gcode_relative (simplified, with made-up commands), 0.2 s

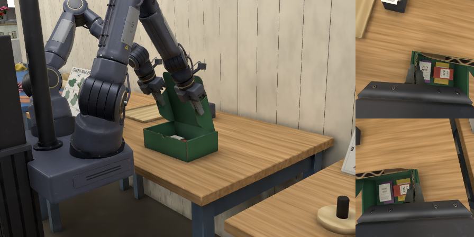R 495 -144 174, 48 -1 -88, -7 -100 -3, 2. L 495 78 174, 47 2 -88, 7 -100 2, 2. Base. Camera -480 -1127 531, 64 72 -27, 74 -67 -4

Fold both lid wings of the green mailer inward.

T1 G91 G1 X-12.1 Y1.2 Z-12.5 A0.1 B-6.9 C-0.1 S3.1
T2 G91 G1 X-11.5 Y0.3 Z-11.5 A-0.1 B-7.5 C0.3 S3.1
